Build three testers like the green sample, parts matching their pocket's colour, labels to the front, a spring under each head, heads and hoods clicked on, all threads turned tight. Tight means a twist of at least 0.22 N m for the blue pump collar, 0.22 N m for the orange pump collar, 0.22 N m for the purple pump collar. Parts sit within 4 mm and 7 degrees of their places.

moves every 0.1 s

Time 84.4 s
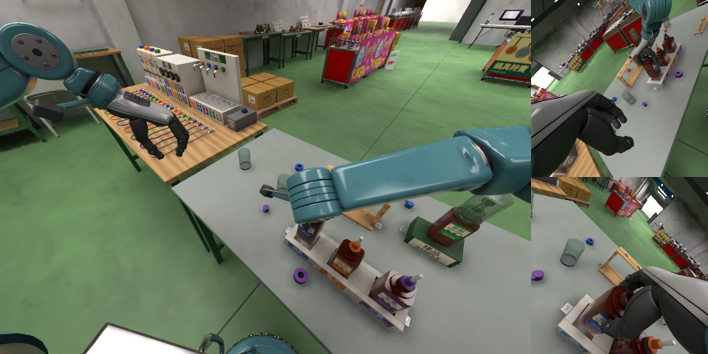C544 R533597314500600501565499576050t516514624i524579625m507579625e586528288 L445562335500600499408500461026t515474625i523433625m506433625e377534278 E512545

hold
hold
R500504500
R500507500
R499508500499499499500
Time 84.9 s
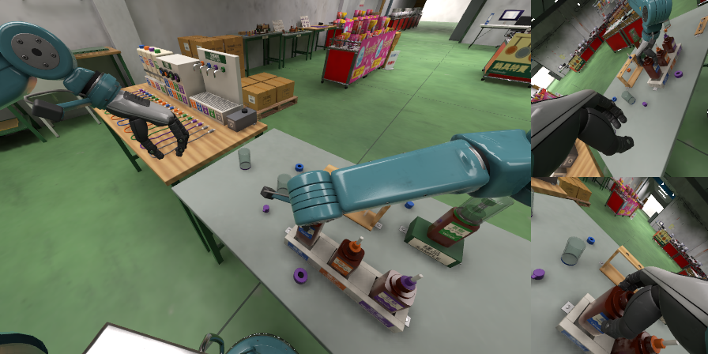C544 R533599314500600500565500576050t516514624i524579625m507579625e586530288 L445562335500600499408500461026t515474625i523433625m506433625e377534278 E512545

R499508500
R500507500
R500507500
R500511500
R500516500
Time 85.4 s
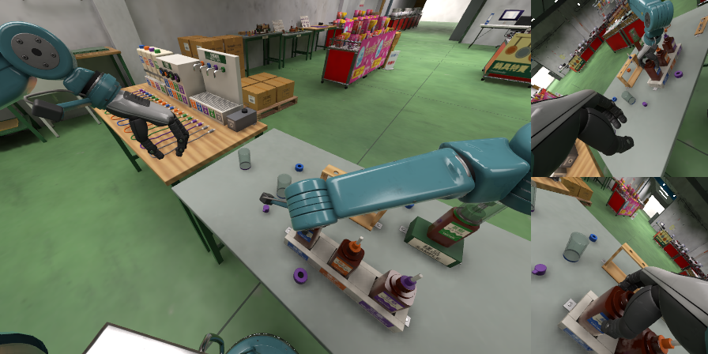C544 R533604314500600500564500577050t516514624i524579625m507579625e585533289 L445562335500600499408500461026t515474625i523433625m506433625e377534278 E512545

R500518500
R500515500e497506502
R500510499
R500505500
R500502500
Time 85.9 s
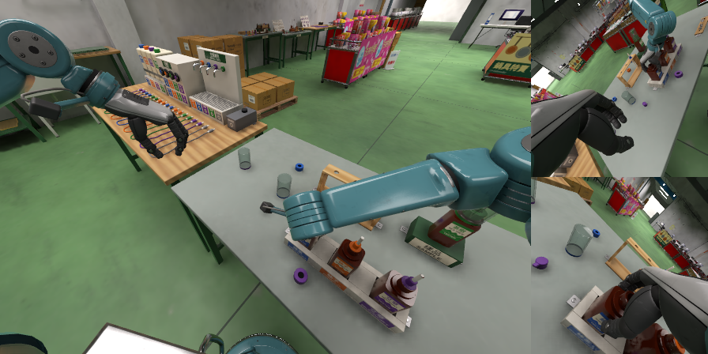C544 R533610314500600500564500577050t516514624i524579625m507579625e584535289 L445561335500600499408500461026t515474625i523433625m506433625e377534278 E512545

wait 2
Rt501515498i499492499m500492499
Rt499500500i500499500m500499500
Rt500499500i500501500m500501500
Rt500499500i500502500m500502500
Rt500499500i500502500m500502500
Rt500498500i500503500m500502500
Rt500492500i500508500m500508500
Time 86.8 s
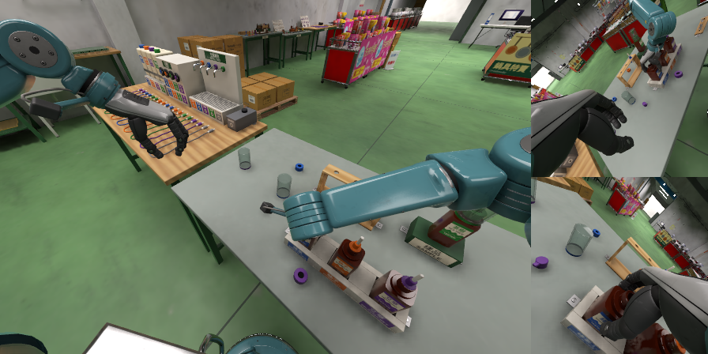C544 R533610314500600500564500577057t516510624i524583625m507582625e584536289 L445561335500600499408500461026t515474625i523433625m506433625e377534278 E512545

Rt499493500
Rt499495500i500504500m500505500
Rt499499500
R500494500
R500484500
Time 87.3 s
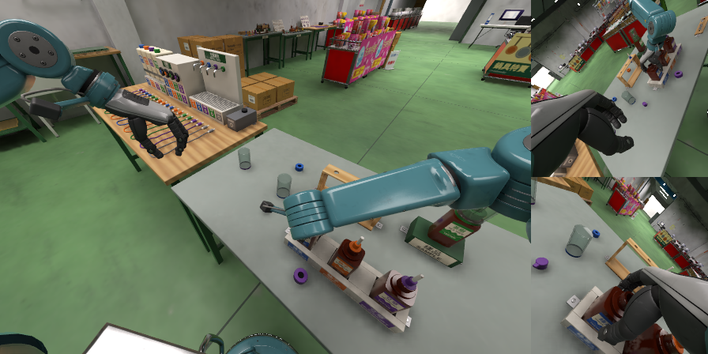C544 R533608314500600500564500577069t515505624i524589625m507589625e584535289 L445561335500600499408500461026t515474625i523433625m506433625e377534278 E512545

R500474500
R500466500
R502465501500498500500t500506500i500494500m500494500
R504470502500496500500t500511500i500489500m500489500e509479493
R511473505500492500500t500512500i500488500m500488500e519478488
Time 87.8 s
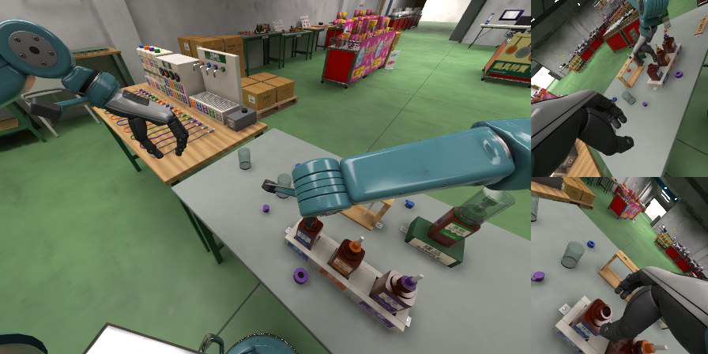C544 R534592314500600500561500579055t515512625i524581625m507581625e588526287 L445561335500600499408500461026t515474625i523433625m506433625e377534278 E512545

R521471509500487500500t500511500i500488500m500488500
R530471512500484500500t500510500i500488500m500488500
R534472515500483500500t500509500i500495500m500495500
R536473516500483500500t500503500i500495500m500495500
R537475516500483500500t500503500
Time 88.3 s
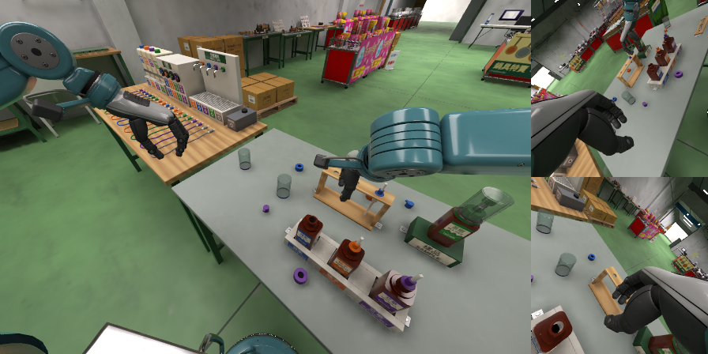C544 R551577322500600500534500594030t515524625i524569626m507569626e608519273 L445561335500600499408500461026t515474625i523433625m506433625e377534278 E512545

R539478517500482500500t500502499m500497499
R540480517500482500500t501512497i499494499m499494498
R541483517500482500500t500502500i500499500m500499500
R541487518500482500500i500501500m500502501
R542494519500482500500m500503501
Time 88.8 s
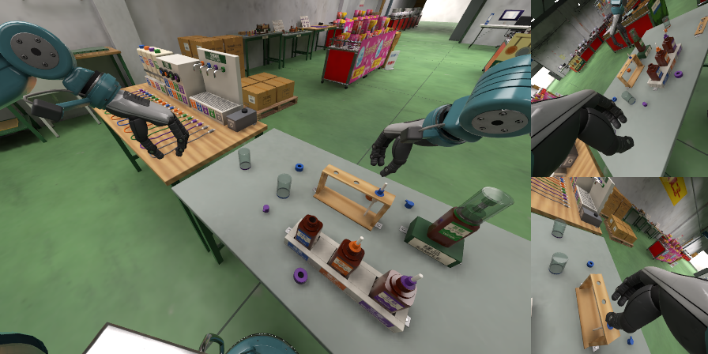C544 R573568332499600500502500600024t516528624i524566625m507566625e624522256 L445561335500600499408500461026t515474625i523433625m506433625e377534278 E512545

R542503518500483499500e512510483 Le499500500
R537514516501483499500e509511488
R528525512501483500500
R518530507500486500500
R508527503500489499500
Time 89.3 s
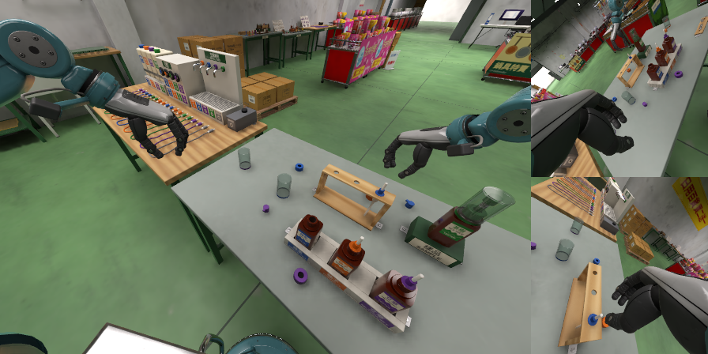C544 R588578338500600500473500596026t515527624i524567625m506567625e628529250 L445561335500600499408500461026t515474625i523433625m506433625e377534278 E512545

R502518501500493499500
R500508500500497500500
hold
hold
R500507500
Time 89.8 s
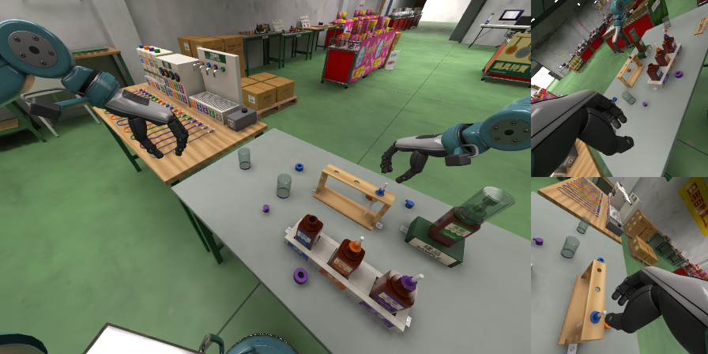C544 R588581338500600500469500595026t515527624i524567625m506567625e628531250 L445561335500600499408500461026t515474625i523433625m506433625e377534278 E512545

R500515500
R500523500
R500527500
R500527500
R500524500
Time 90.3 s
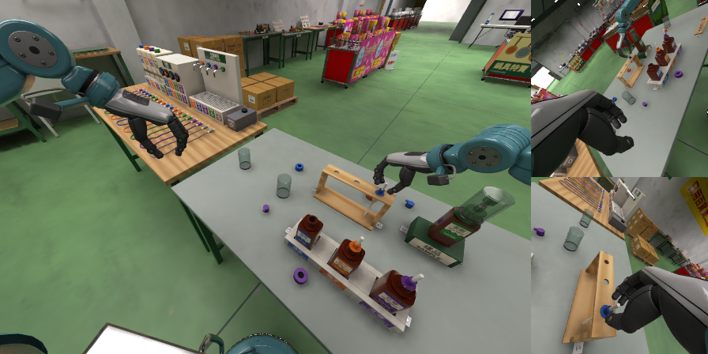C544 R589593338500600500469500595026t515527624i524567625m506567625e628536251 L445561335500600499408500461026t515474625i523433625m506433625e377534278 E512545

R500517500e499503502
R500510500
R500504500
hold
R500500500
Rt500506500i500495500m500495500
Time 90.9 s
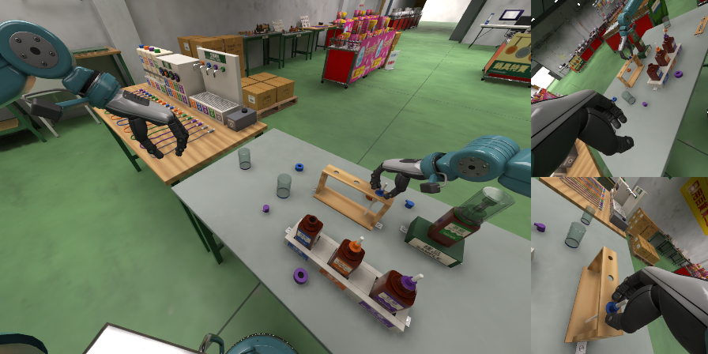C544 R589598338500600500469500595025t515527624i524567625m506567625e628537252 L445561335500600499408500461026t515474625i523433625m506433625e377534278 E512545

hold
Ri500495500m500495500
Rt500505500i500495500m500495500
Rt500504500i500495500m500495500
Rt500504500i500495500m500495500
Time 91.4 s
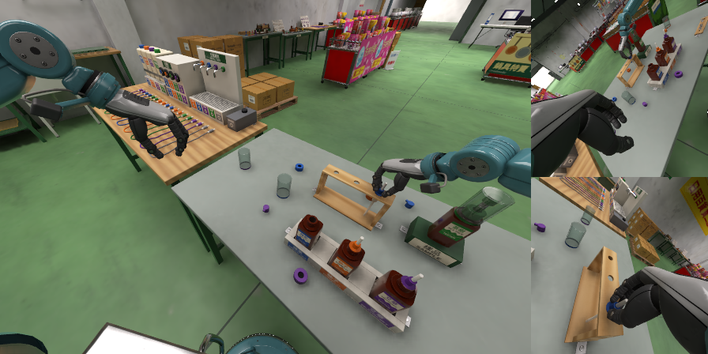C544 R589598338500600500469500595009t516535625i524559626m506559626e628537252 L445561335500600499408500461026t515474625i523433625m506433625e377534278 E512545

Rt500505500i500494500m500495500
Rt500501500i500499500m500499500
Rt500505498i499498499m500498499
Rt501510496i499497498m500496497
Rt501513496i498494498m500495497
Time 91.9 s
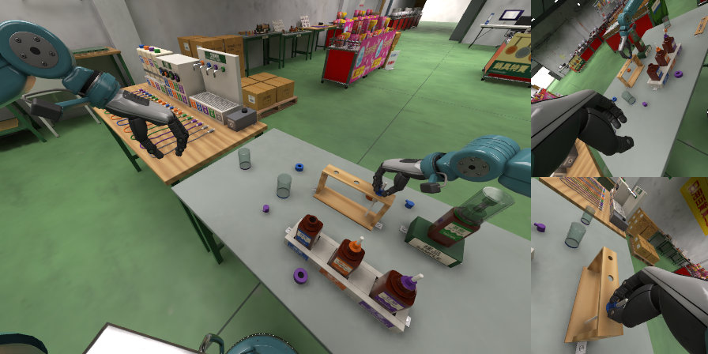C544 R589598338500600500469500595006t516536624i524557626m506557625e628537252 L445561335500600499408500461026t515474625i523433625m506433625e377534278 E512545

hold
R500498500m499495498
R500493500
R500486500i499493497
R500480500
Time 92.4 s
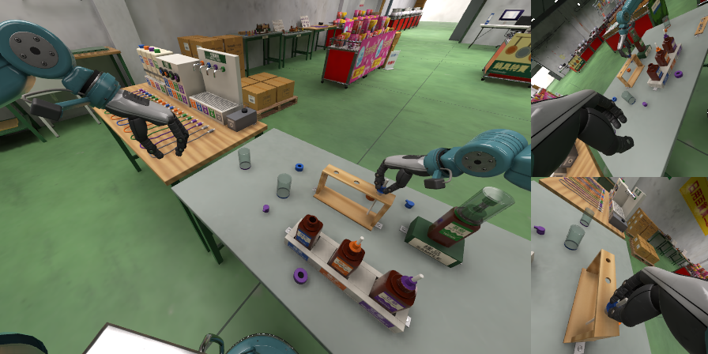C544 R589594338500600500469500595005t515537624i524557626m506557625e628536251 L445561335500600499408500461026t515474625i523433625m506433625e377534278 E512545

R500474500
R500469500
R500464500
R500462500
R500463500e498484500
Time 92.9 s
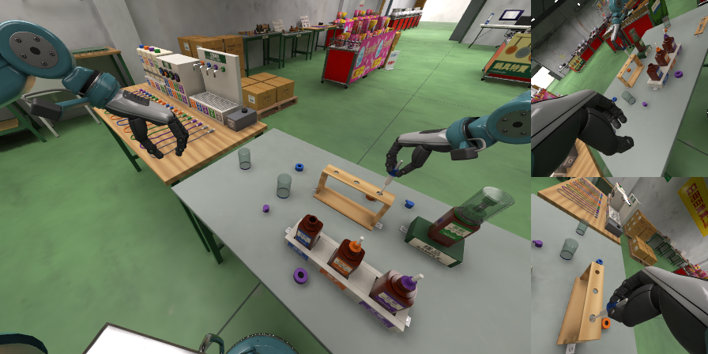C544 R589576338500600500469500595005t515537624i524557625m506557625e628531250 L445561335500600499408500461026t515474625i523433625m506433625e377534278 E512545

R500466500e498484499
R500471500
R500476500
R500484500
hold
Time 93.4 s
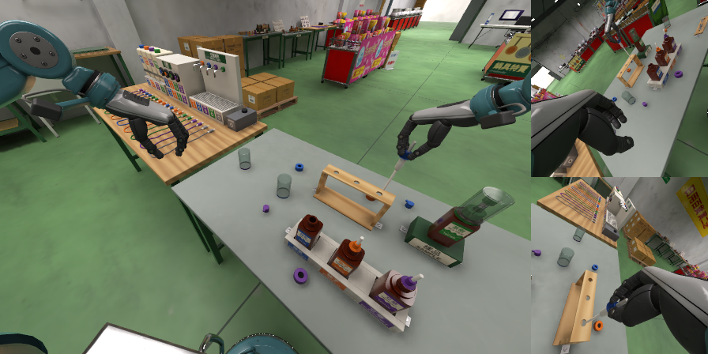C544 R589563338500600500469500595005t515537624i524557625m506557625e627525251 L445561335500600499408500461026t515474625i523433625m506433625e377534278 E512545

hold
hold
R491498497500497500500
R480497492500493500500
R469495487500488500500
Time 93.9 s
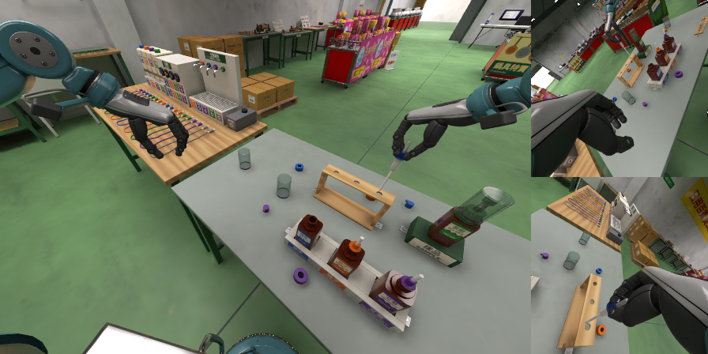C544 R583562336500600500462500593005t515537624i524557625m506557625e627524251 L445561335500600499408500461026t515474625i523433625m506433625e377534278 E512545

R462494483500485500500
R457494481500484501500e496494504
R455494480500483501500
R455495480500483501500
R455496480500483501500
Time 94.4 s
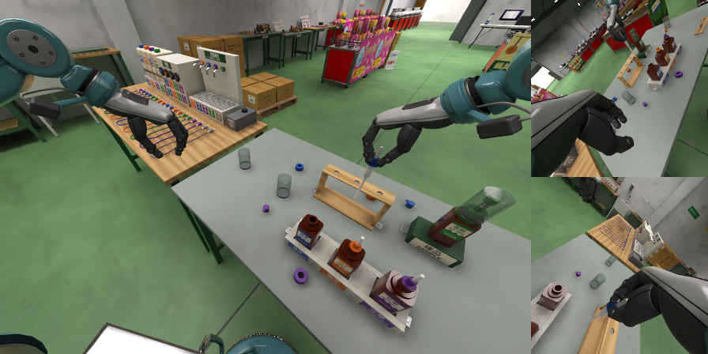C544 R559559325499600500436499577005t515537624i524557625m506557625e625522254 L445561335500600499408500461026t515474625i523433625m506433625e377534278 E512545

R455497480500483501500
R455498481500483501500
R456501481500484501500e488496516
R460504482500485501500e487497516
R471508487500488501500e490501513
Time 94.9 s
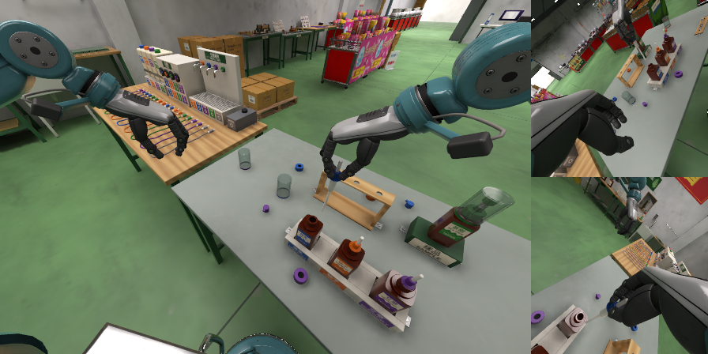C544 R537559315498600500416498554005t515537624i524557625m506557625e618520263 L445561335500600499408500461026t515474625i523433625m506433625e377534278 E512545

R483511493500492501500e494504509
R492507497500496501500
hold
hold
hold
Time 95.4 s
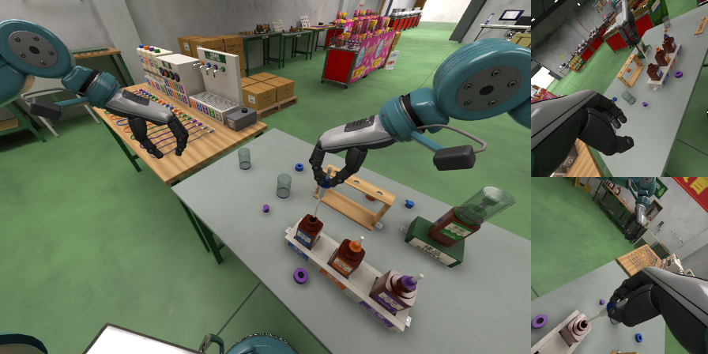C544 R533562314497600500413497550005t515537624i524557625m506557625e617521265 L445561335500600499408500461026t515474625i523433625m506433625e377534278 E512545

hold
hold
R501503500
R501506500
R500507500
R500507500
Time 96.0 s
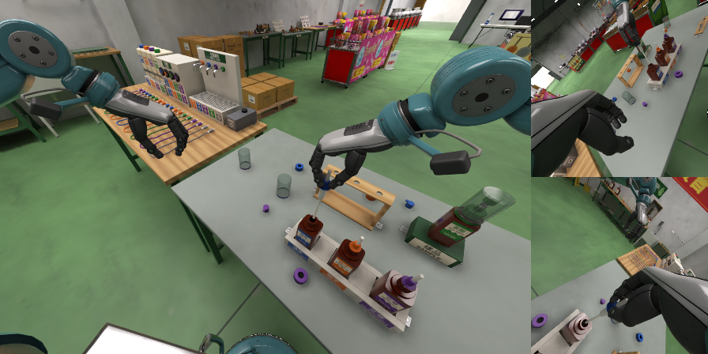C544 R533564314497600500413497550005t515537624i524557625m506557625e617522265 L445561335500600499408500461026t515474625i523433625m506433625e377534278 E512545

R500507500
R500507500
R500512500t500511496
R500518500
R500525500
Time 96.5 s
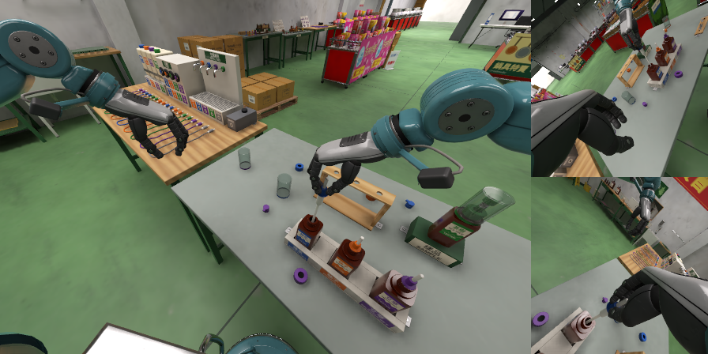C544 R533570314497600500413497550005t515537624i524557625m506557625e618525265 L445561335500600499408500461026t515474625i523433625m506433625e377534278 E512545

R500530500
R500532500e502513501
R500533500e500511502
R500532500
R500529500
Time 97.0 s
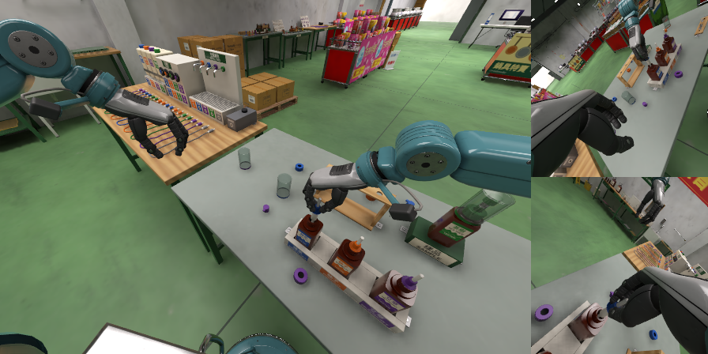C544 R533587314497600500413497550005t515537624i524557625m506557625e618532266 L445561335500600499408500461026t515474625i523433625m506433625e377534278 E512545

R500524500
R500518500
R500511500
R500506500
hold
